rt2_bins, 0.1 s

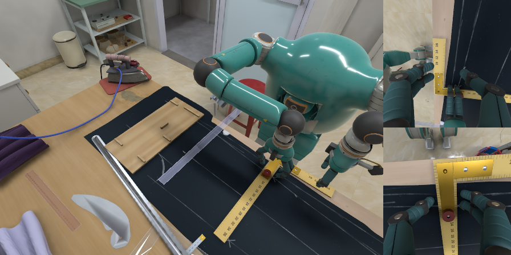R 416 56 19, -5 4 -100, 2 100 4, 50, tips 0 -34 145, 12 33 146, -12 33 146. L 395 196 101, -8 0 -100, 100 1 -8, 50, tips 0 34 146, 12 -33 147, -12 -33 146. Base. Camera 895 105 672, -49 -44 -75, -67 75 0

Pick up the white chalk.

0 128 128 128 128 128 128 148 128 128 128 128 128 128 128 128 128 128 128 128 128 128 128 153 128 128 128 128 128 128 128 128 128 128 128 128
